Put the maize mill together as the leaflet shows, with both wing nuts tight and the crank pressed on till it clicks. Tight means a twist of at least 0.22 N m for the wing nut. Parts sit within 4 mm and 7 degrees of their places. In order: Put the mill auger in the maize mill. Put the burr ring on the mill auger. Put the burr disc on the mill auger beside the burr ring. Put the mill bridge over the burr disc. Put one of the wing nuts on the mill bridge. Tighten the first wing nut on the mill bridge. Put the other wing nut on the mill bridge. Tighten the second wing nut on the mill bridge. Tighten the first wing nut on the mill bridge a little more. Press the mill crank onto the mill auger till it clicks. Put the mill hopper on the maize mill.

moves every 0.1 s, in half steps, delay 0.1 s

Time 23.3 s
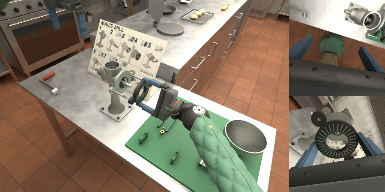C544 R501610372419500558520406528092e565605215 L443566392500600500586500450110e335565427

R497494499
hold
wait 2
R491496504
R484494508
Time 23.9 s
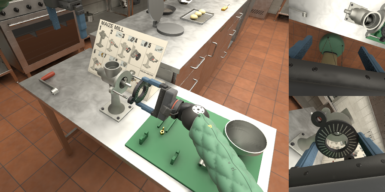C544 R501610372419500558520406528092e565605215 L443566392500600500586500450110e335565427

R481494511501500502500
R482494509
R479496512e503498527
R472494516e503500534
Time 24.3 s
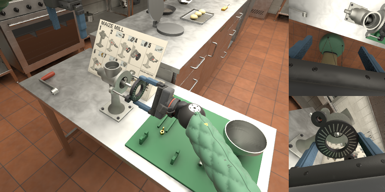C544 R498610374419500558520406528092e565606218 L443566392500600500586500450110e335565427

R462496523e502518539
R459496525e500532543
R457496526e501526548
R459496525e500528546
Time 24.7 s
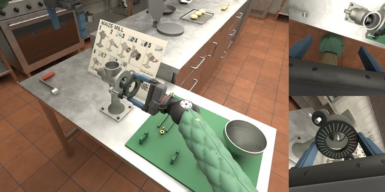C544 R492610379419500558520406528092e566608224 L443566392500600500586500450110e334565427

R466494521e500526539
R477494513e498520530
R489496505e498518518
hold
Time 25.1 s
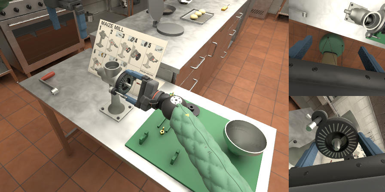C544 R486610383418500558520406528092e566611230 L443566392500600500586500450110e335565427

hold
hold
R494496502500500500514
hold
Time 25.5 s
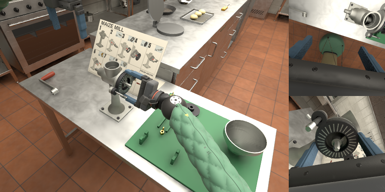C544 R485610383418500558520406528092e565612230 L443566392500600500586500450110e335565427

hold
hold
R502498496
R525498481
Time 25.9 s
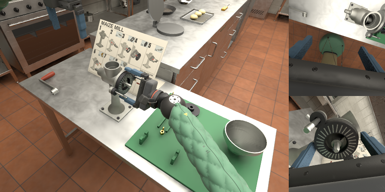C544 R485609384418500558520406528106e565612231 L442566392500600500586500450110e334565427

R548498463
R560500457498500497500
R560504464496500493500
R556508479491500487500e501474480
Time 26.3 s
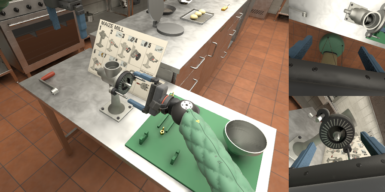C544 R495610377419501558519406529106e565611222 L443566392500600500586500450110e335565427

R550516493486500483500
R548522504482500476500
R547528512480500470500
R549528515478500467500
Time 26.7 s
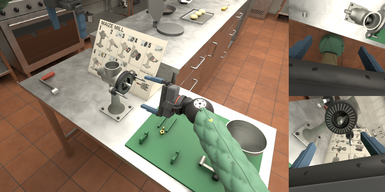C544 R506614376420518557506408538106e565605219 L442566392500600500586500450110e334565427

R549528515476500468500
R549528513476500468500e504466538 Le507504500
R549530513478500467500e504466545
R548528514478500467500e502470547
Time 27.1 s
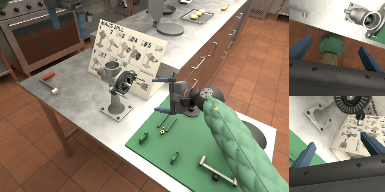C544 R517621379427545552486416553106e566598224 L443566392500600500586500450110e335565427

R549528513478500467460e502474549
R551526514478500467460e501476552
R552526513477500470460e500474550
R551526511477502470460
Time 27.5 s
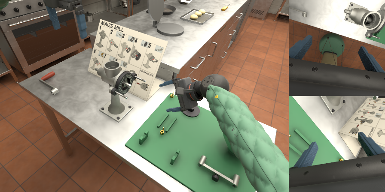C544 R528628382440568542468431565085e567592231 L443566392500600500586500450110e334565427

R551526511478500467476
R552526513477500465500
R552524513478500467500
R553524510478500467500
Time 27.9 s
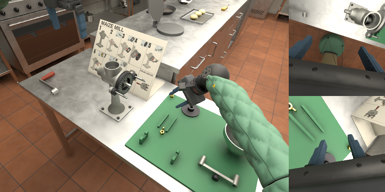C544 R540634385457585530455451575050e566586240 L443566392500600500586500450110e334565427

R553524510478500467500e491474566
R553524510476500468500e489472570
R553520510476500468500
R556522511478500467500
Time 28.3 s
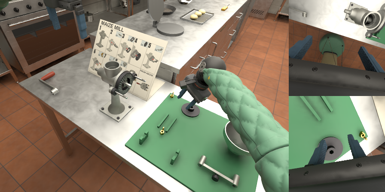C544 R552640387478596515446475581050e565580250 L443566392500600500586500450110e334565427

R551520511479500468500
R539516508483500475500
R525508505488500482500
hold
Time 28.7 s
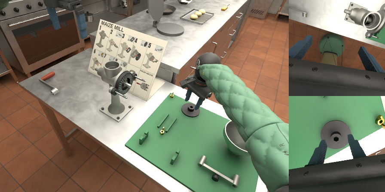C544 R562644389497600502444497583050e563576261 L443566392500600500586500450110e335565427

R503496501
R497496499
hold
hold
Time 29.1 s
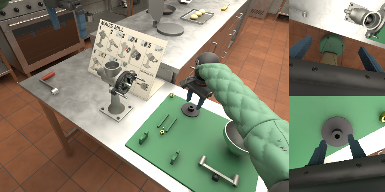C544 R563644390500600500444500583050e562576263 L443566392500600500586500450110e335565427

hold
R497498499
hold
hold
hold
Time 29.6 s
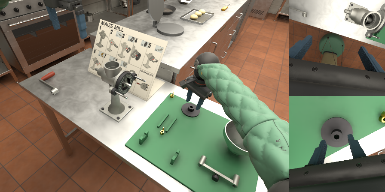C544 R563645390500600500444500583050e562576263 L443566392500600500586500450110e334565427

R493514497
R491532497
R493536497
R497524499
R497510499
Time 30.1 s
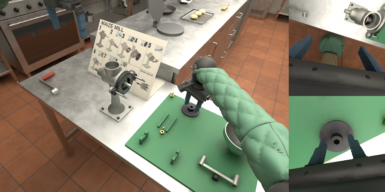C544 R562650389500600500444500583050e562578263 L443566392500600500586500450110e334565427

hold
hold
hold
hold
hold
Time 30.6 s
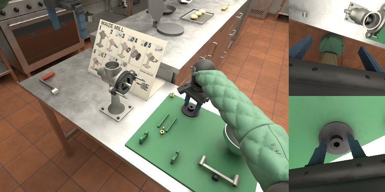C544 R562652389500600500444500583050e562579263 L443566392500600500586500450110e334565427

R499496498499500498460
R497496499499500498460
R497496499500500500460
R497496499500500500460
R499496498500500500470
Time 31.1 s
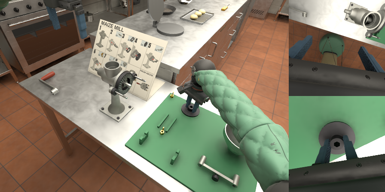C544 R562652389500600500444500583030e562579263 L443566392500600500586500450110e334565427

hold
R496482498e496496512
R492460498502500503500e496488512
R481446496507502510500
R463450491511504519500
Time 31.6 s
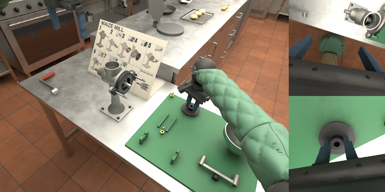C544 R562649389499600500444499583030e562577263 L443566392500600500586500450110e335565427

R451462487513506527500
R445468486515506533500
R445470486516506535500
R445470486516506535500
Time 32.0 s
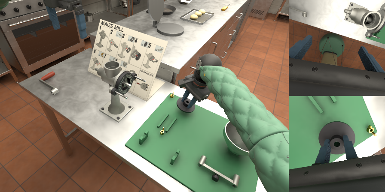C544 R553641387482598509448482584030e564579255 L443566392500600500586500450110e334565427

R442468486516506535500
R442468486516506535500e505526472
R443466487516506535500e504524471
R443466487516506535500e504530471
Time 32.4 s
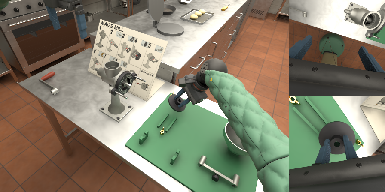C544 R542636385460589521459462583030e566583246 L443566392500600500586500450110e334565427

R445468486516506535500e504532473
R447466485516506535500e503530472
R444466485517506537500e502532467
R447464485518506534500
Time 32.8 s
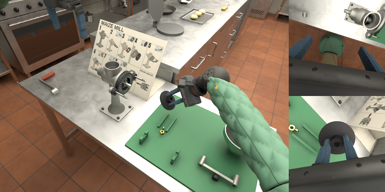C544 R531630382441574532474444579030e566588237 L443566392500600500586500450110e334565427

R448466487516506535500
R447466485516506535500
R447466485516506535500
R448464484516506535500
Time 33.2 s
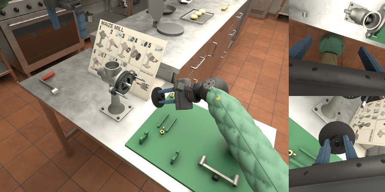C544 R520623379427553543492431572030e567594229 L443566392500600500586500450110e334565427

R448464484516506535500
R449464486516506535500
R451464485516506535500e497530485
R451466485516506535500
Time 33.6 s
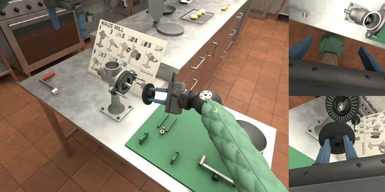C544 R510617376419529551513424564030e566600222 L443566392500600500586500450110e334565427

R452466486517506532500
R452472494513506527500
R460478501509504520500
R468488507
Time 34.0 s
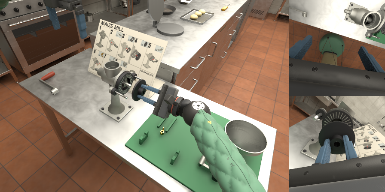C544 R500611374418504557533423554030e565606218 L443566392500600500586500450110e334565427

R480494506
hold
hold
R497494499
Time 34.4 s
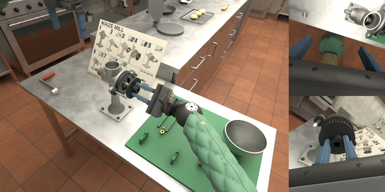C544 R496610375418500557537424553030e565608219 L443566392500600500586500450110e334565427

hold
R494496502504500499500
R489496505508500497500
R486496507507500496500
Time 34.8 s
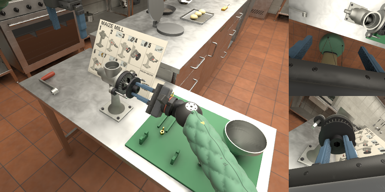C544 R496610375418499557537423552030e565608220 L443566392500600500586500450110e334565427

R487494509
R486494507502500499500
R484496508
R481496511
